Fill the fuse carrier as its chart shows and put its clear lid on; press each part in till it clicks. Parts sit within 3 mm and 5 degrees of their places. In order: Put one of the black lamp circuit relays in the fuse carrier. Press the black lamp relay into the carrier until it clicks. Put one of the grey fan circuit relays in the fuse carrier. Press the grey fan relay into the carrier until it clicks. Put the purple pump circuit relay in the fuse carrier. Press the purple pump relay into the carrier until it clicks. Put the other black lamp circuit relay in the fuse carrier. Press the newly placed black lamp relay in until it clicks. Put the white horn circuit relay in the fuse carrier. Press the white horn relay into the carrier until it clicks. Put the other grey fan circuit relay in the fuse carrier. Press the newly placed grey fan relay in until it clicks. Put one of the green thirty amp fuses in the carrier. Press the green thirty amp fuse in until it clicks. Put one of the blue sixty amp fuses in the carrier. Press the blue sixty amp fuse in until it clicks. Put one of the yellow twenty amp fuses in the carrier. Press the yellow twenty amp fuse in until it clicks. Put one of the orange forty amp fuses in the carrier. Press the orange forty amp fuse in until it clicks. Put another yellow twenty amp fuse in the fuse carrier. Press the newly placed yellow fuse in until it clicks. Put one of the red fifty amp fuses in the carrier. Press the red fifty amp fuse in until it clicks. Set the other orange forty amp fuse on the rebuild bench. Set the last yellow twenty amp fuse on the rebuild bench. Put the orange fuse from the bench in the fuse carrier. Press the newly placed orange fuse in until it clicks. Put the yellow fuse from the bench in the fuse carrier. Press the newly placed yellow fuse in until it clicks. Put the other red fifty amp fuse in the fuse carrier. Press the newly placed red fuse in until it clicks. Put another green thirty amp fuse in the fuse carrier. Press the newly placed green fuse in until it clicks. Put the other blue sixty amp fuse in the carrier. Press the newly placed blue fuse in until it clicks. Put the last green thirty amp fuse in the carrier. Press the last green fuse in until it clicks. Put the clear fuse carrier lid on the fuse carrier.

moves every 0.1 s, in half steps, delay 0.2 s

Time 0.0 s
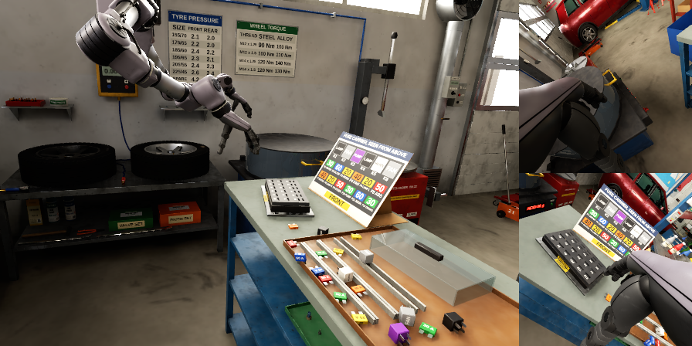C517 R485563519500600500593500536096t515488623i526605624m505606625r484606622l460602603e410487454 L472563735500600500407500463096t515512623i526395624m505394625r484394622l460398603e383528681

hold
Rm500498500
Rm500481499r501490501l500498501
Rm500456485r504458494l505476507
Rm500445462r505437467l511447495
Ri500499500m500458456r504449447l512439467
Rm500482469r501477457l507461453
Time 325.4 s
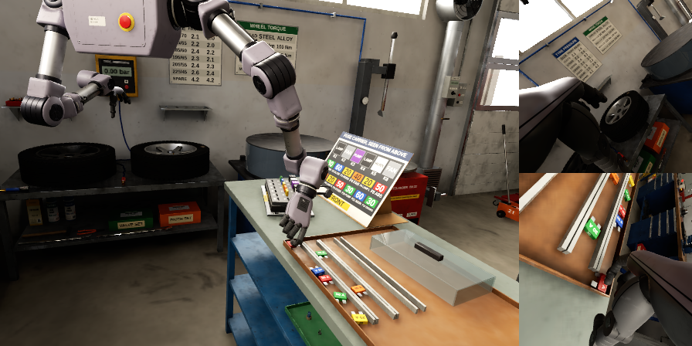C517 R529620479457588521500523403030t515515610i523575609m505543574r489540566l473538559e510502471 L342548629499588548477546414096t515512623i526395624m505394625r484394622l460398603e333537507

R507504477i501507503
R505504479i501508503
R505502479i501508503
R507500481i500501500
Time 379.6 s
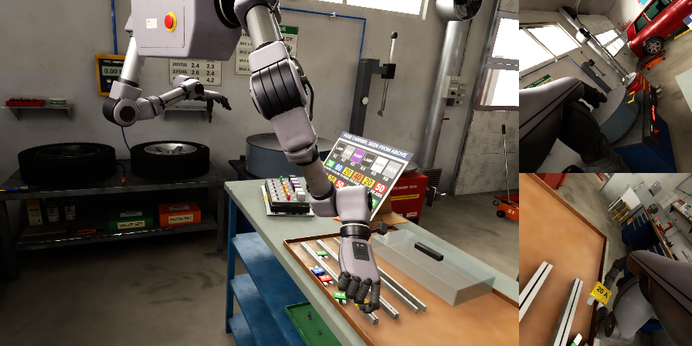C517 R559615397483598493515496401015t515524609i522564609m505545562r488542556l472539552e512507408 L455548628524588542437546438096t515512623i526395624m505394625r484394622l460398603e385537528

R503486532508466515500
R503486536508464515500
R503488536508464515500
R502490538508466515500
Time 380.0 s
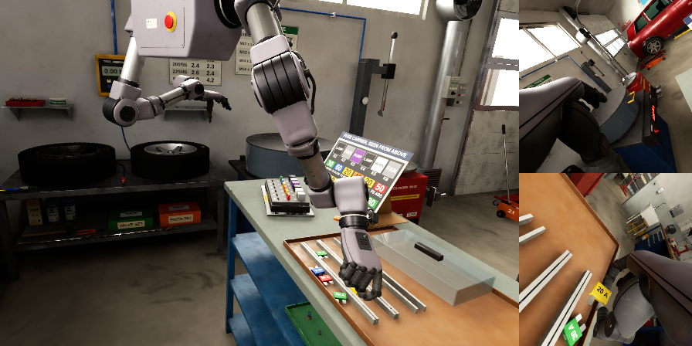C517 R560612404474596493537503407015t515524609i522564609m505545562r488542556l472539552e512504406 L455548628524588542437546438096t515512623i526395624m505394625r484394622l460398603e385537528

R502490538508466515500
R501490536508466513500
R501492536510466513500
R500492538510464513500
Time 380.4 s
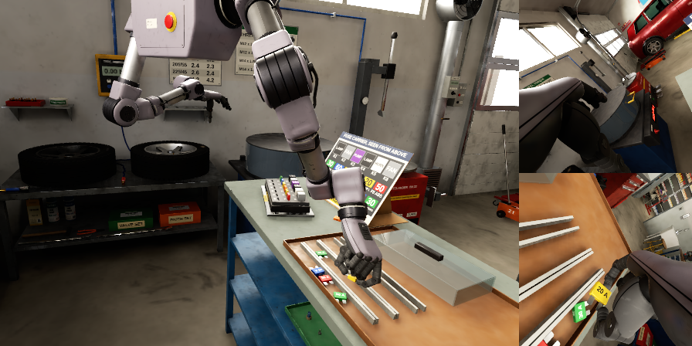C517 R560609411466594490558513420015t515524609i522564609m505545562r488542556l472539552e513501404 L455548628524588542437546438096t515512623i526395624m505394625r484394622l460398603e385537528

R500494540510464513500
R500496540510464513500
R500496540510464513500
R498496541510464513500
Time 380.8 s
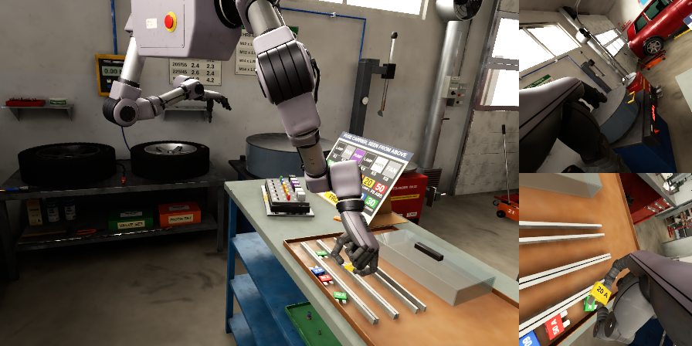C517 R559608419461591487575523438015t515524609i522564609m505545562r488542556l472539552e514499403 L455548628523588542437546438096t515512623i526395624m505394625r484394622l460398603e385537528

R496498543510466511500
R496498545512466510500
R496498545514466510500
R498498543511464508500
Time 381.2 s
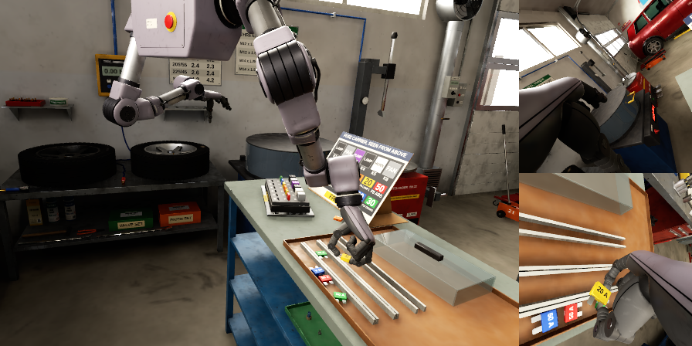C517 R559607427457589483585533460015t515524609i522564609m505545562r488542556l472539552e514499403 L455548628523588542437546438096t515512623i526395624m505394625r484394622l460398603e385537528

R496500545511464508500
R495502547513464508500
R494500545513466506500
R494500545513466506500
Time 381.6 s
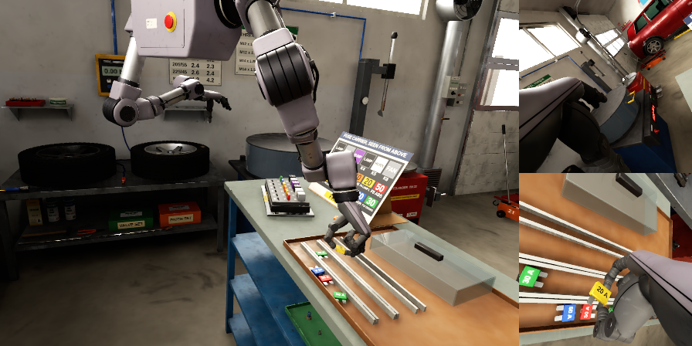C517 R558607437456587479590541486015t515524609i522564609m505545562r488542556l472539552e514500404 L455548628523588542437546438096t515512623i526395624m505394625r484394622l460398603e385537528

R495500547513464506500
R495500547513464504500
R494498545512464502500
R492498546514464502500
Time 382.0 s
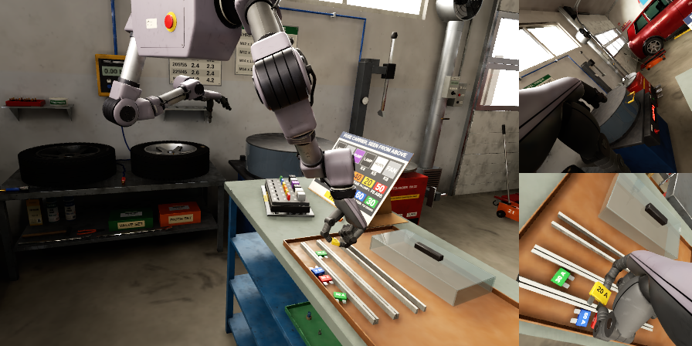C517 R557607446458588476588545513015t515524609i522564609m505545562r488542556l472539552e513502405 L455548628523588542437546438096t515512623i526395624m505394625r484394622l460398603e385537528

R492498544514466502500
R492500546512466502500
R492498546512464502500
R490498546514464500500
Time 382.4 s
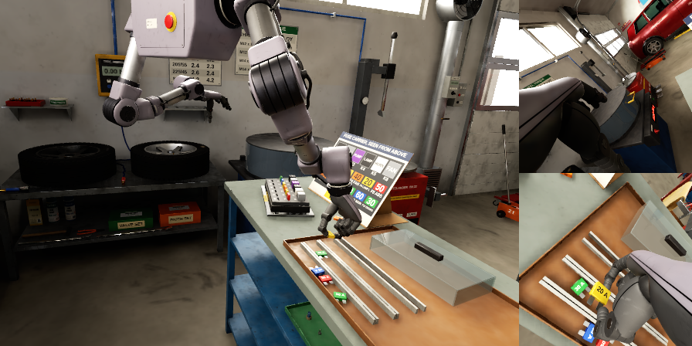C517 R556606455464589474581544538015t515524609i522564609m505545562r488542556l472539552e511504406 L455548628523588542437546438096t515512623i526395624m505394625r484394622l460398603e385537528

R490498544514464498500
R488498544514466498500
R490498544514466498500
R490498542516466498500
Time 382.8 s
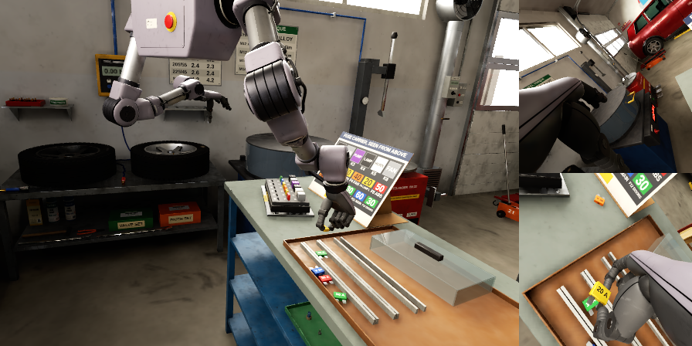C517 R554606464471592473568540561015t515524609i522564609m505545562r488542556l472539552e509508408 L455548628523588542437546438096t515512623i526395624m505394625r484394622l460398603e385537528

R490500542516466496500
R490500542515468494500
R490500542515468494500
R488502540515468494500
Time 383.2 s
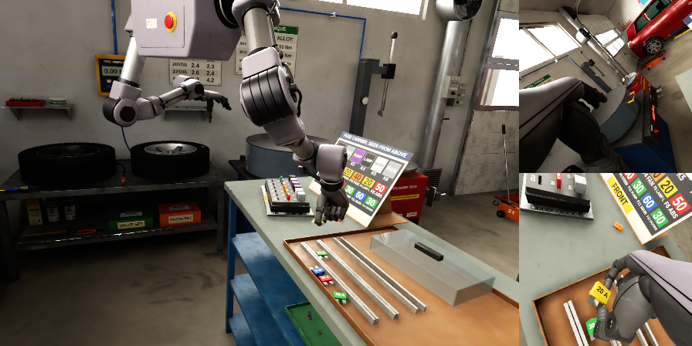C517 R552606473479595477552531580015t515524609i522564609m505545562r488542556l472539552e507511410 L455548628523588542437546438096t515512623i526395624m505394625r484394622l460398603e385537528

R487504538515468492500
R487504538515470490500
R489506538513470490500
R489508536513472490500
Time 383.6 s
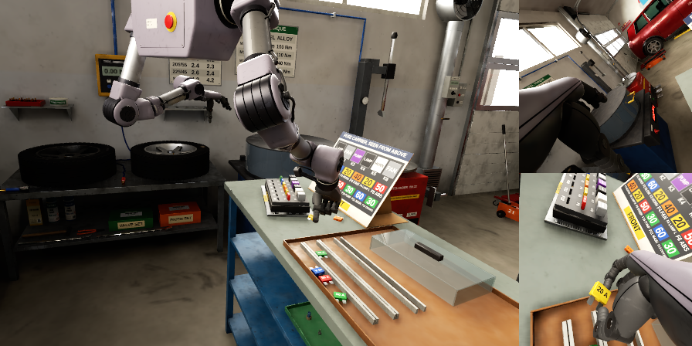C517 R550607482489598483534519592015t515524609i522564609m505545562r488542556l472539552e504514412 L455548628523588542437546438096t515512623i526395624m505394625r484394622l460398603e385537528

R489510536515472490500
R489512534514472488500
R488514532514472486500
R489516534512474486500
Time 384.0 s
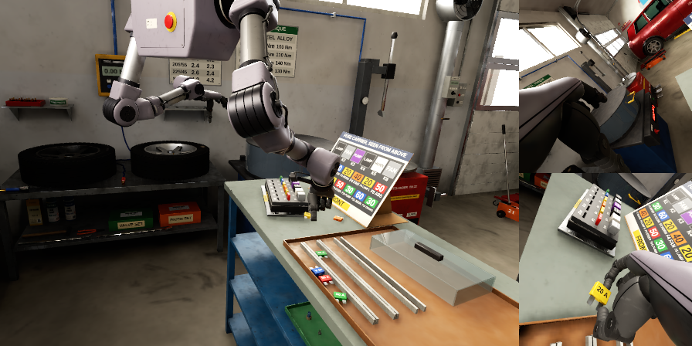C517 R548609489499600492515508598015t515525609i522564609m505545562r488542556l472539552e501518416 L455548628523588542437546438096t515512623i526395624m505394625r484394622l460398603e385537528

R488516532512474486500
R488518532512474486500
R490518528510478488500
R491520523508480489500
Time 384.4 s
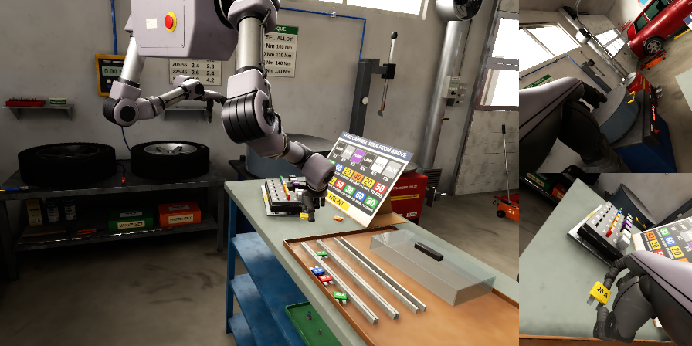C517 R547612496510599501497499600015t515525609i522564609m505545562r488542556l472539552e498522420 L455548628523588542437546438096t515512623i526395624m505394625r484394622l460398603e385537528

R496532513505488493500
R499544506
R500546500
R500540500
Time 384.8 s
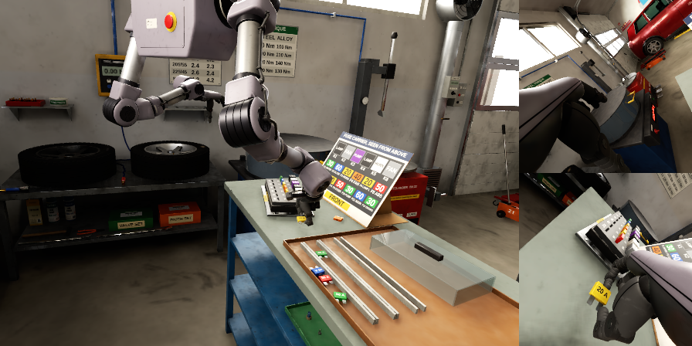C517 R545618501516598508485494599015t515525609i522564609m505545562r488542556l472539552e496526425 L455548628523588542437546438096t515512623i526395624m505394625r484394622l460398603e385537528

R500530498
R500520500
R500510500
hold
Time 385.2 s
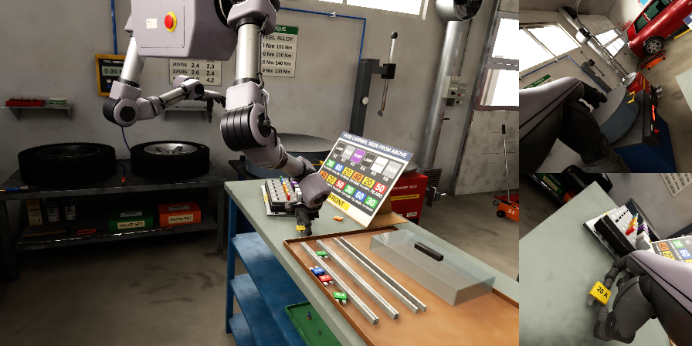C517 R545625501516598508485494599015t515525609i522564609m505545562r488542556l472539552e496529430 L455548628523588542437546438096t515512623i526395624m505394625r484394622l460398603e385537528

hold
Rt501507497r500501500l500501499
Rt501504499i500497499m500500503r500500502l500500501
Rt501498501i501504500m500499506r500499505l500499504
Rt501495500i501509501m500499510r500497509l501498506
Rt501494501i501509501m500499508l500499505
Rt501493501m500500506r500499505l500499504
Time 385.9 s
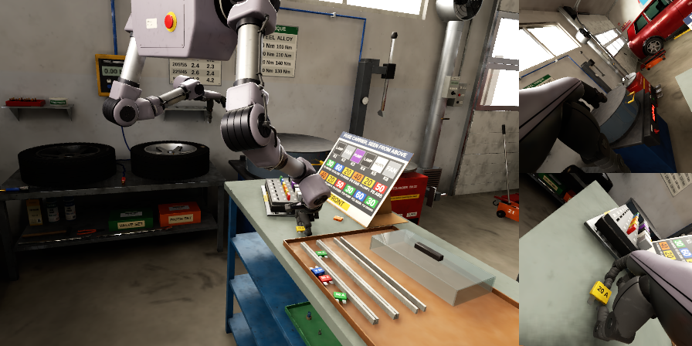C517 R545626501516598508485494599015t515525609i523565609m505544565r488542558l472539553e496530430 L455548628524588542437546438096t515512623i526395624m505394625r484394622l460398603e385537528

Rt500495500
Rt500495500
R500500498l500500501
R500492498
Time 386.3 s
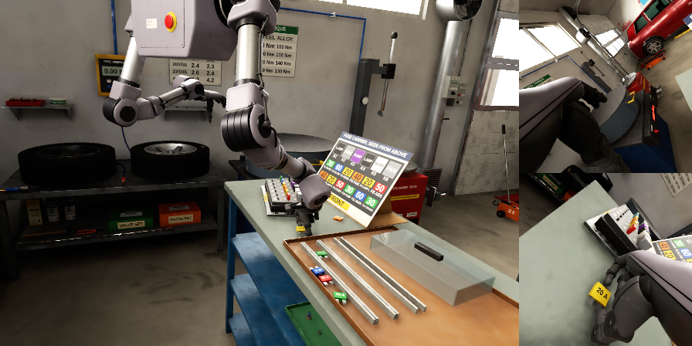C517 R546626501516598508485494599024t515520608i523574610m505544574r489540566l473538559e496530431 L455548628524588542437546438096t515512623i526395624m505394625r484394622l460398603e385537528

R500480500t501498501
R500466500t501500501
R503458504500498500500t500502500
R520462515501488496500
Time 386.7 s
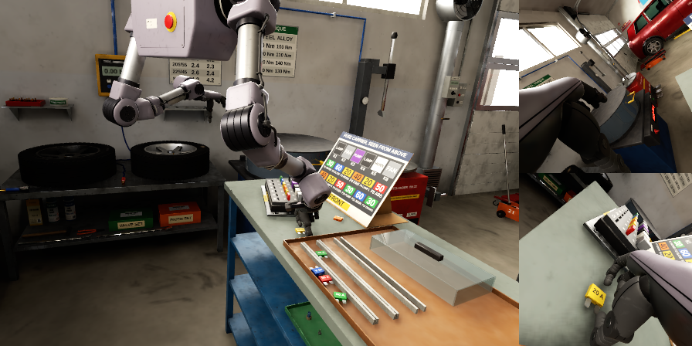C517 R545624501516598508485494599027t515517608i523574610m505544574r489540566l473538560e496529430 L455548628524588542437546438096t515512623i526395624m505394625r484394622l460398603e385537528

R543466534505478493500t499502500
R566468551508468489500
R577468558510462488500t500501500
R586478564512458486500
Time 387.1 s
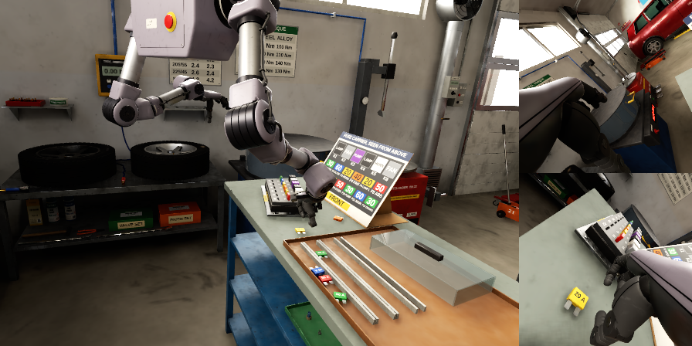C517 R549616504518598511477494597026t515518608i523574610m505544574r489540566l473538560e501528427 L454548628523588542437546438096t515512623i526395624m505394625r484394622l460398603e385537528

R591492568512458484500
R586508562512462484500
R576520554512468486500
R563526541508476489500
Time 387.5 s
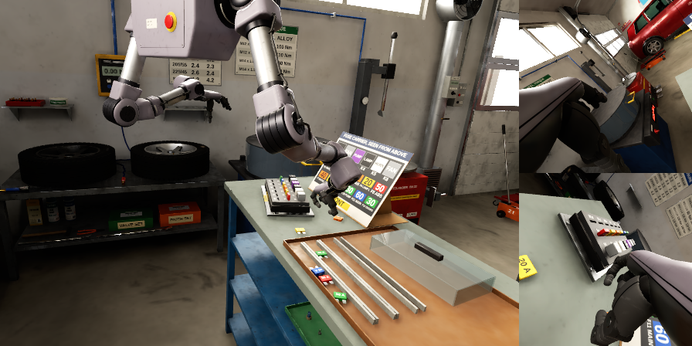C517 R566612517523594524450490586025t515520608i523574610m505544574r489540566l473538560e517531438 L455548628523588542437546438096t515512623i526395624m505394625r484394622l460398603e385537528

R547524532507484491500
R527514518503490493500
hold
hold
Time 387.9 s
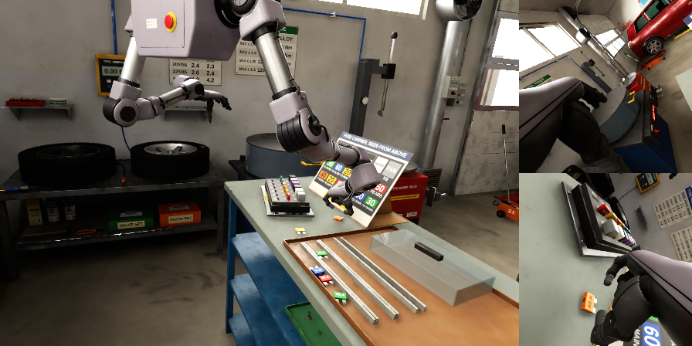C517 R580616527525590535434489575025t515520608i523574610m505544574r489540566l473538560e529533455 L455548628523588542437546438096t515512623i526395624m505394625r484394622l460398603e385537528

hold
R496514501500488500500t500501500i500498500
R494528501500478500500t500502500m500500499
R492532501500480500500t500501500i500499500m500499500
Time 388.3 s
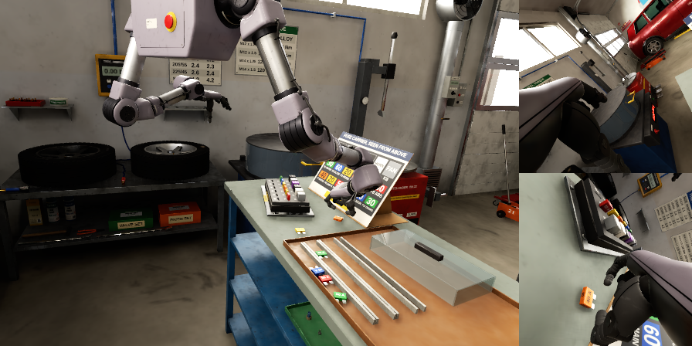C517 R581617528525590536433490573025t515520608i523574610m505544574r489540566l473538560e530533457 L455548628523588542437546438096t515512623i526395624m505394625r484394622l460398603e385537528

R490528499m500499500
R490524499m500500501
R494520501m500501500
R500514502
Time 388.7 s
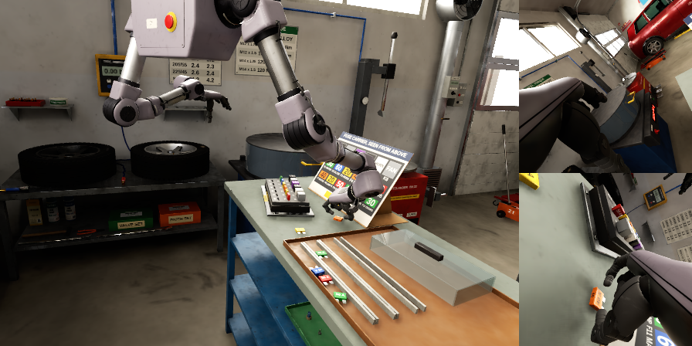C517 R579622528521590539425490565022t515521608i523572610m505543574r489540566l473538560e533534464 L455548628523588542437546438096t515512623i526395624m505394625r484394622l460398603e385537528

R502510500
R500506498
hold
hold
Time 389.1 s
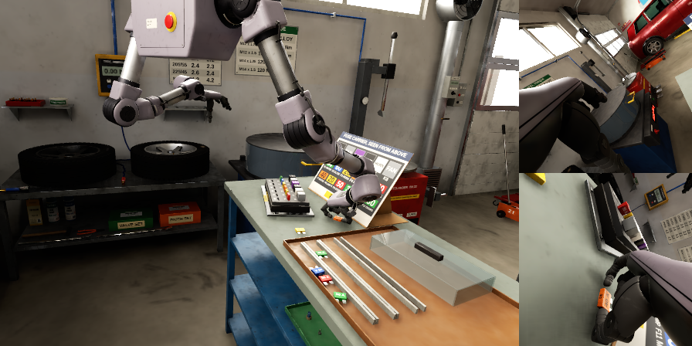C517 R579625528521590539425490565022t515522607i523572610m505544574r489540566l473538560e533534467 L455548628524588542437546438096t515512623i526395624m505394625r484394622l460398603e385537528

Rt501502501i500497500
Rt501504501i500495500
hold
Ri499495500
Ri500495501
hold
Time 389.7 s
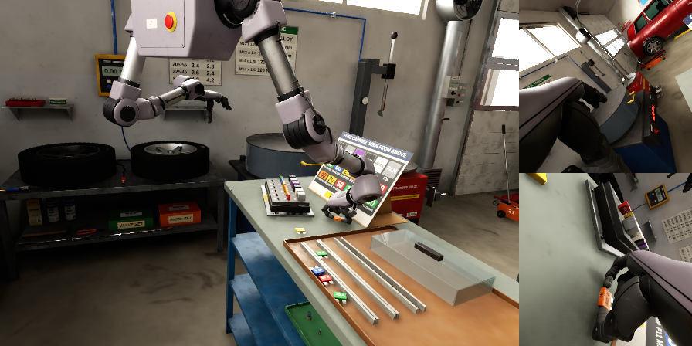C517 R579625528522590538425490565017t515524608i523568609m505544574r489540566l473538560e533534466 L455548628524588542437546438096t515512623i526395624m505394625r484394622l460398603e385537528

Rt501499500i500499500
Rt501502499i500498498m500500498r500500498l500500498
Rt501505499i500496498m500500497r500500497
Rt501505499m500500497l500500497
Rt501506499i499494498m500500497r500500497
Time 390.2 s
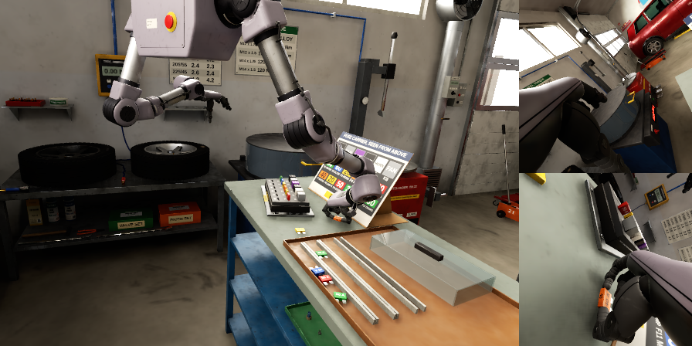C517 R579625528521590538425490565016t515524608i523565609m505544574r489540566l473538559e533534467 L455548628524588542437546438096t515512623i526395624m505394625r484394622l460398603e385537528

R496496501m500500497r500500497l500500498
R498488500i499493498m500500497l500500498
R500478498t501505499i499494498m500500497r500500497l500500498
R502466498t501503499i500496499m500500497l500500498
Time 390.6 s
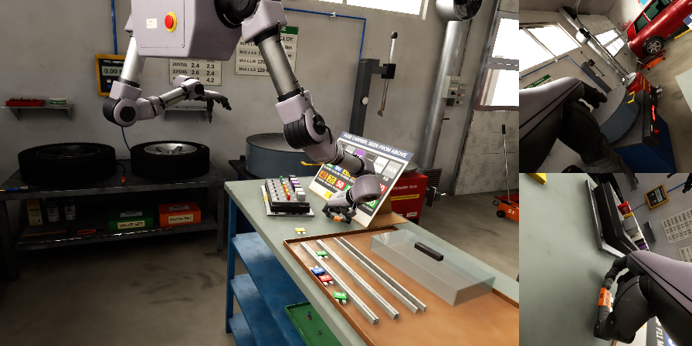C517 R579625528521590538425490565014t515526608i523565609m505544570r489540562l473538556e533534466 L455548628524588542437546438096t515512623i526395624m505394625r484394622l460398603e385537528

R500454500t501502499i500497499m500500497r500501498l500501498
R498460500m500500499
R500478500r500501500
Ri500496498
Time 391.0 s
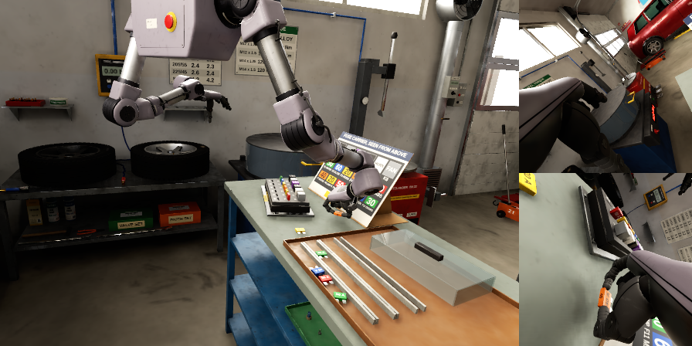C517 R579619528521590538425490565014t515526608i523565610m505544566r489540559l473538554e531534460 L455548628524588542437546438096t515512623i526395624m505394625r484394622l460398603e385537528

R500500502502500502500
Ri500497499m500500501l500500501
hold
hold
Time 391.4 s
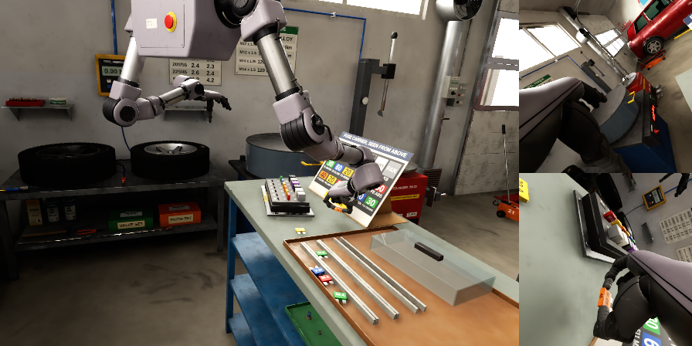C517 R579616528521590539425489565014t515526608i523565609m505544566r488541559l473539553e531533458 L455548628524588542437546438096t515512623i526395624m505394625r484394622l460398603e385537528

R501494494493492495500
R504486489487484492500
R506480489482478488500
R508478489480476487500
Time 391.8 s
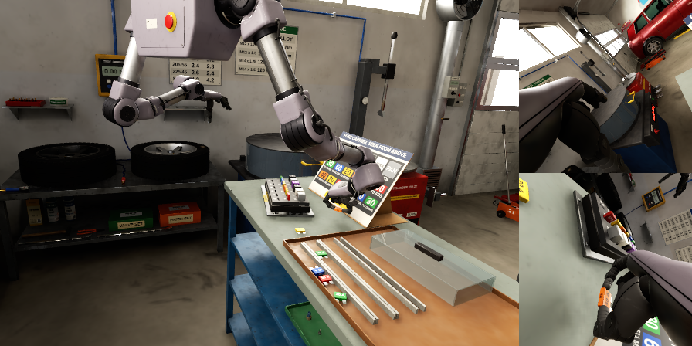C517 R579616528521590538424491564014t515526608i523565610m505544567r488541559l473539554e531533458 L455548628523588542437546438096t515512623i526395624m505394625r484394622l460398603e385537528

R506476487478476487500i500496498
R506474485476476485500
R508474485476476485500
R506474485476476485500t501503499i500495498m500500499l500501499
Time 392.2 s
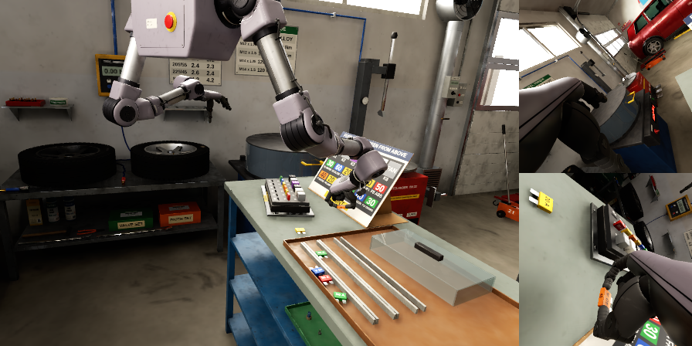C517 R580611525524593529414506551014t515526608i523565610m505544567r488541559l473539554e531533458 L455548628523588542437546438096t515512623i526395624m505394625r484394622l460398603e385537528

R506472483476478485500t501504499m500500498r500501499l500501498
R504470483475480483500i500494498m500500497r500501498
R504470483475480483500t501505498i500493497m500501498l500501498
R504468483473480484500t501506498m500501498r500501498
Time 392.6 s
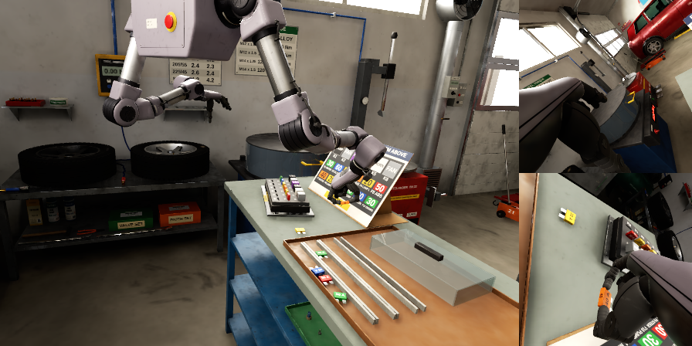C517 R582606521530594518409522534014t515526608i523565609m505544566r488542559l472539553e530534460 L455548628523588542437546438096t515512623i526395624m505394625r484394622l460398603e385537528

R504468483473480484500
R503464481473482484500
R501464480473482484500
R501462478473484482500
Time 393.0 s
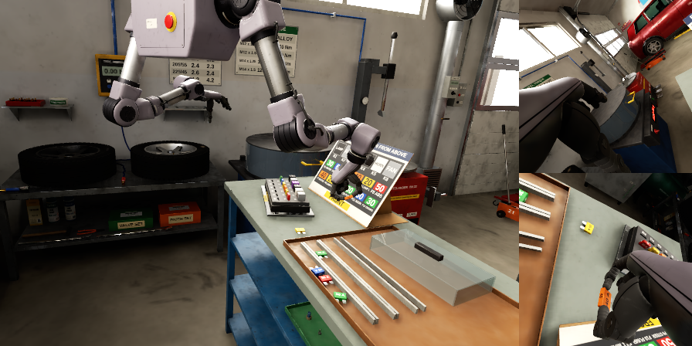C517 R583599517539592507409538515014t515526608i523565609m505545563r488543556l472540551e526536463 L455548628523588542437546438096t515512623i526395624m505394625r484394622l460398603e385537528

R499462480473484484500
R499466482476488487500
R500478488485492492500
hold
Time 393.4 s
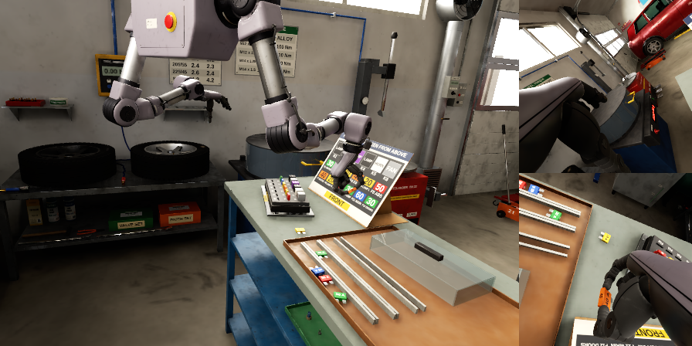C517 R583591512549587496413549497014t515526608i523565609m505545563r488543556l472540551e521539467 L455548628523588542437546438096t515512623i526395624m505394625r484394622l460398603e385537528

R500500498t501504499i500494498
Rt500502500i500496499
Ri500497499m500499502r500499501l500499501
Rr500499502l500499502
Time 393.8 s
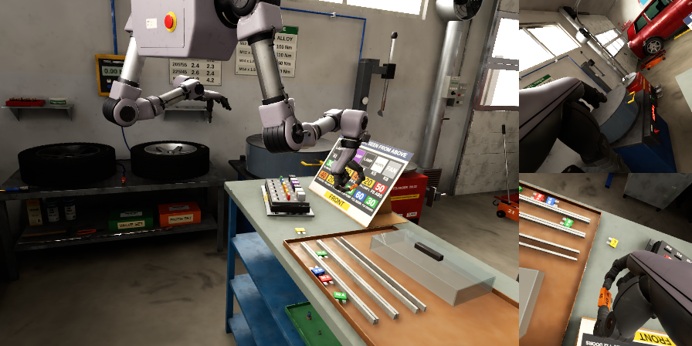C517 R584588510553585492415552490014t515526608i523565609m505545563r488543556l472540551e520539469 L455548628523588542437546438096t515512623i526395624m505394625r484394622l460398603e385537528

Rm500499503r500499503 B500503504
B499509514
B497519528
B495529543
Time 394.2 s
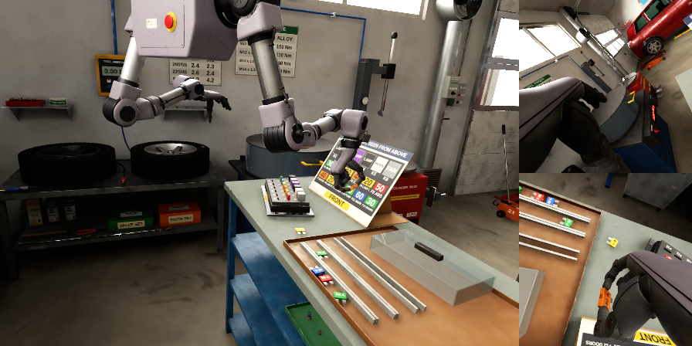C517 R584588511553585492415552490014t515525609i523565610m505544565r488542558l472539553e520539469 L454548628523588542437546438096t515512623i526395624m505394625r484394622l460398603e385537528

B493538556
B491545567
B490549574
B489552578
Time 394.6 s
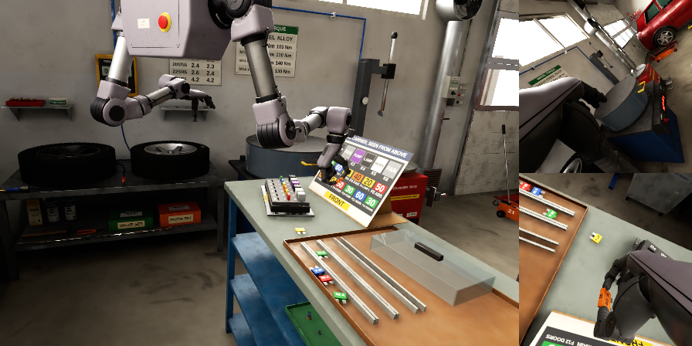C517 R573588531553585498417552481014t515525609i523565610m505544566r488542559l472539553e514539483 L431548633519588544444546431096t515512623i526395624m505394625r484394622l460398603e373537526

B489552578
B490549575
B491545569
B492539559
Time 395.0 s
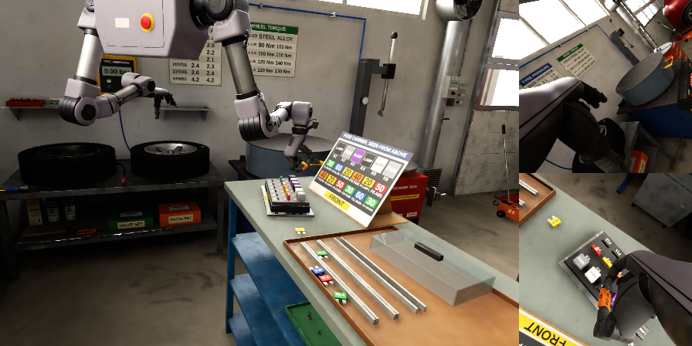C517 R545588566553585509423552464014t515525609i523565610m505544566r488542559l472539553e497539507 L385548636509588547460547421096t515512623i526395624m505394625r484394622l460398603e351537519

B494531546
B496521532
B498511517
hold
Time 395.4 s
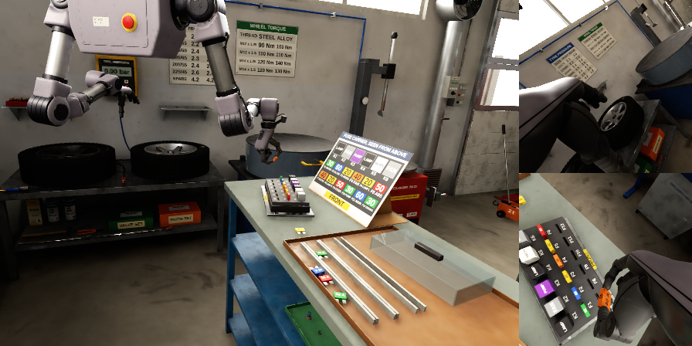C517 R517589589550585518430552451014t515525609i523565610m505544566r488542559l472539553e481539523 L347548631501588548474546415096t515512623i526395624m505394625r484394622l460398603e334537510

hold
hold
hold
hold
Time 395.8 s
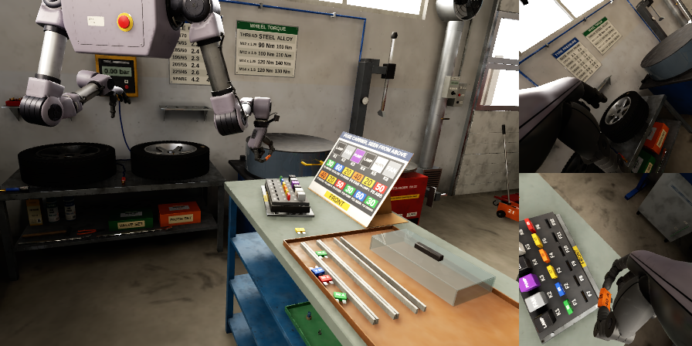C517 R512588593550585519432552449014t515525609i523565610m505544566r488542559l472539553e478539525 L342548629499588548477546415096t515512623i526395624m505394625r484394622l460398603e332537508

hold
R504506499491498493500t501504498i500496498m500500501l500499501
R506512499484494486500t501507497i499493497
R506514501477492483500t501510496i499490495m500501499r500500499l500500499
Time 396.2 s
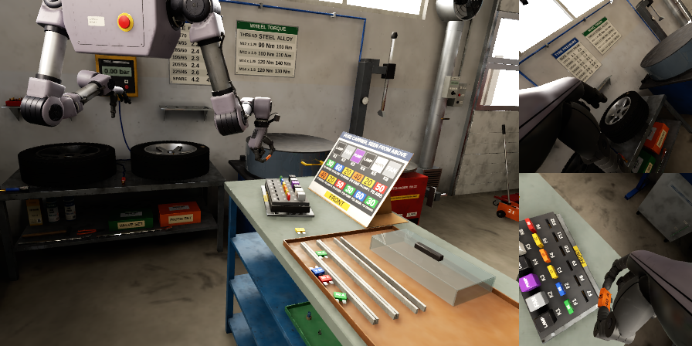C517 R513588593550585519432552448014t515525609i523565610m505544566r488542559l472539553e478539525 L342548629499588548477546414096t515512623i526395624m505394625r484394622l460398603e332537508

R508516501473490480500t502512496i499488495m500501497r500501498
R508516501473488478500t502509497i499490496l500501498
R506516501473486478500t502511497i499489495m500500498r500501498
R506516499474486477500t503513495i499487493l500501499
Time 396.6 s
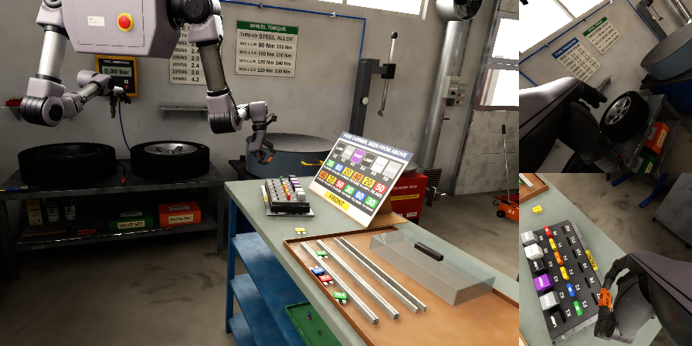C517 R515591592559580509442550436014t514526608i522564610m505545565r488542558l472539552e472540533 L342548629499588548477546414096t515512623i526395624m505394625r484394622l460398603e332537508

R506516499474486475500t503516494i499485492m500500499
R504516499474484477500t503517493i499484491
R504516497474484477500t503519492i498482489
R506514497476482477500
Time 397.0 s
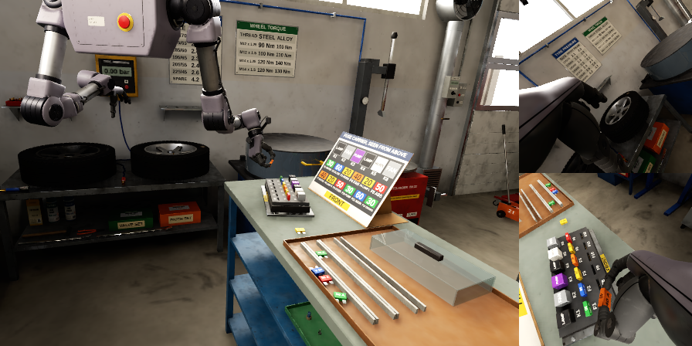C517 R517594592571571502457545422014t514526608i522564610m505545563r488543556l472540551e465540540 L342548629499588548477546414096t515512623i526395624m505394625r484394622l460398603e332537508

R504512497477482479500t503517493i499483491
R504512499477482481500t504519492i499482489
R504512499475480479500t504517493i499483491r500500499
R504510497477480479500t503512496i499488494m500501499l500500499
